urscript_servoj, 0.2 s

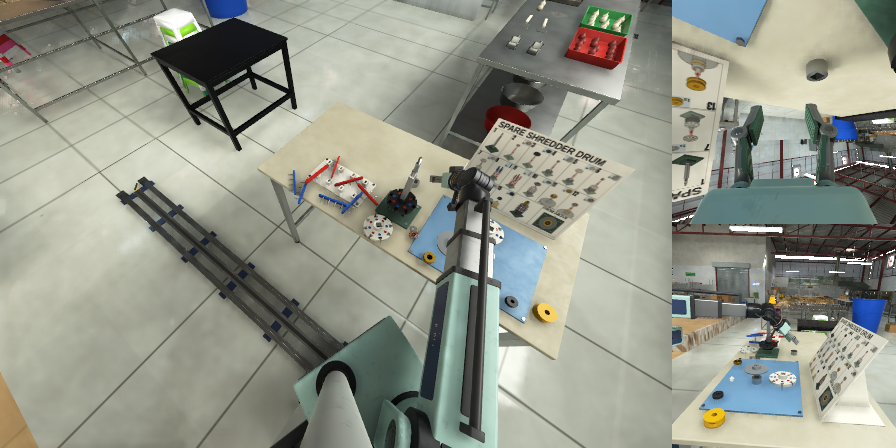R joints -36 87 87 87 20 -47 -30, 647 506 106, 38 58 -72, -85 53 -2, 54. Torso joints 668. Base. Camera -10 226 783, 26 42 -87, 85 -53 0
servoj([-0.6321, 1.5230, 0.087, 0.087, 0.3406, -0.8202, -0.5273])
rq_move(111)
set_torso([0.668])
set_base([0.000, 0.000, 0.0000])

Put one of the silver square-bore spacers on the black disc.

servoj([-0.6950, 1.5011, 0.108, 0.108, 0.3427, -0.8723, -0.5545])
set_base([0.000, 0.000, 0.0001])
